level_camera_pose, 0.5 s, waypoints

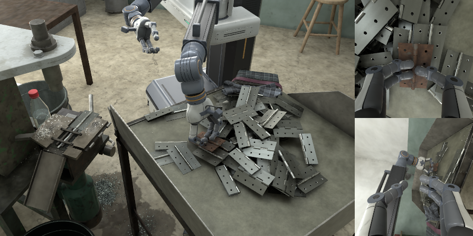R -80 539 1035, 42 2 -91, -22 97 -8, 24, tips 0 -21 145, 12 20 146, -12 20 147. L 94 704 714, 26 95 -17, -72 7 -69, 2, tips 0 11 130, 12 -8 131, -12 -8 131. Camera 731, 0 65 76, 100 0 0
R480635509542502409478597492024t500500500i500500500m500500500 L523676429526595483428507431002t500500500i500500500m500500500

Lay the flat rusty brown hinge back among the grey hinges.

Rt500499500 L524678428526595483428507431000t500491494i500509495m500508495
